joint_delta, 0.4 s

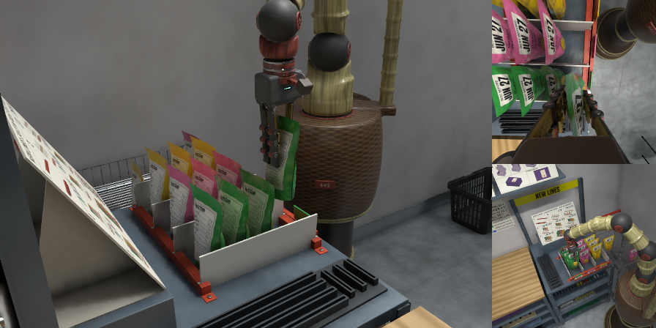R joints 11 8 29 91 0 53 124, 569 -106 216, -2 0 -100, -71 71 1, 29. Torso joints 259. Base. Camera 1493 -21 600, -90 -15 -40, -15 99 -3

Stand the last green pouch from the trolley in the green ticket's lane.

R497546542500507407499499 B500500500
